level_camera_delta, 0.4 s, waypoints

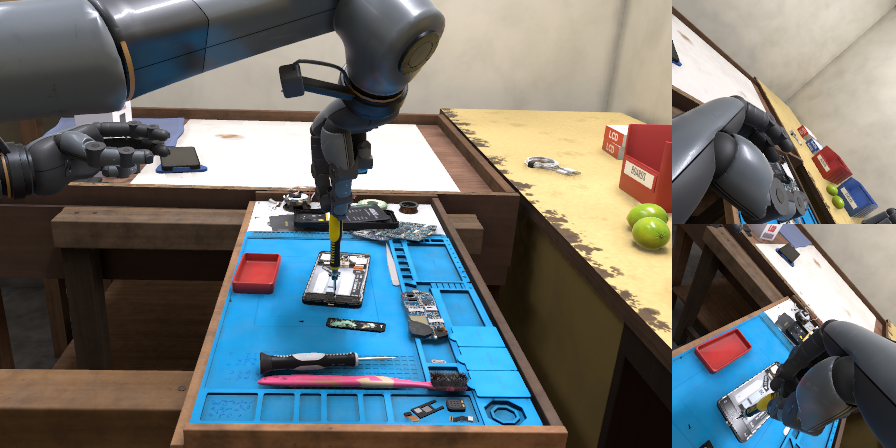R 7 225 656, 2 100 3, -29 -2 96, 4, tips 17 35 123, 24 57 125, 6 54 124, -14 43 56. L -221 193 743, 100 2 -5, -6 5 -100, 43, tips 17 -17 124, 26 -76 125, 6 -76 125, -13 -40 67. Camera 353, 1 36 93, 100 -3 0

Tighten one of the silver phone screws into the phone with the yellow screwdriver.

R500497500500500500496t501510497i500495498m500495498r500500500 L500500500t500500500i500500500m500500500r500500500
